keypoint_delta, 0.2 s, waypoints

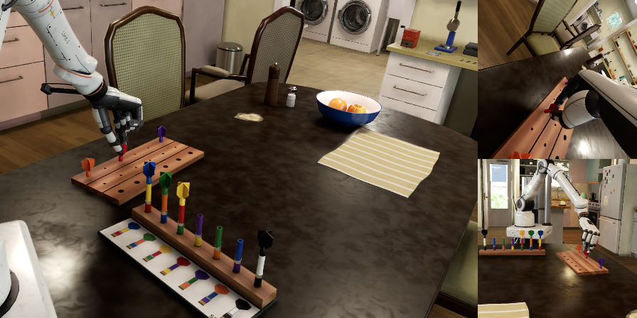R -271 594 1196, 24 97 -7, 29 0 96, 0, tips 21 55 176, 23 78 178, 9 61 94, -14 58 83, -30 58 75. Camera 659, 5 45 89, 99 -11 0

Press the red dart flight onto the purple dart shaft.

R500497500500500499500500499t504530487i506469486m500500497r500501497l500501498
